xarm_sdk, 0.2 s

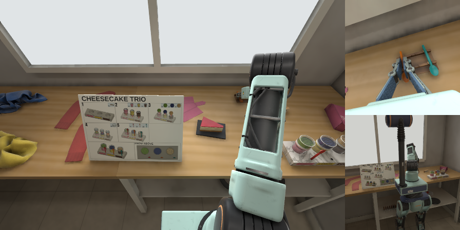R 752 -282 892, 71 0 -70, 0 -100 -1, 7. Base. Camera -1 135 1535, 67 0 -74, 0 -100 0
arm.set_servo_cartesian([751.7, -282.1, 891.9, -179.3, -45.4, -0.7])
arm.set_gripper_position(43)
base.move(0.0, 0.0, 0.0)

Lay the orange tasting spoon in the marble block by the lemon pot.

arm.set_servo_cartesian([751.7, -282.1, 920.9, -180.0, -45.4, 0.3])
arm.set_gripper_position(26)
base.move(0.0, -0.1, 0.0)
